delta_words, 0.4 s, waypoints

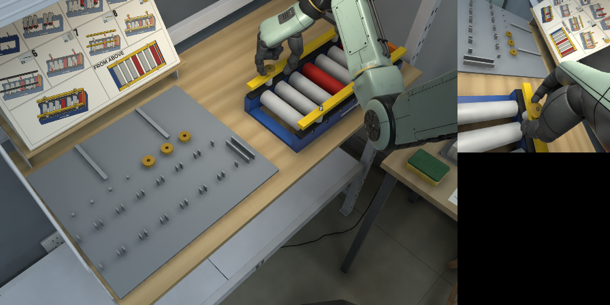R 110 738 820, 0 100 0, -100 0 -7, 22, tips 20 29 149, 20 87 151, 8 52 90, -14 48 79. Base. Camera 855, -1 80 61, 100 1 0

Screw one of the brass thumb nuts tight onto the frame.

R left 1 down 1 away 30 tipaway 0 close 3t500500500i500493499m500500500r500500500 B500500500
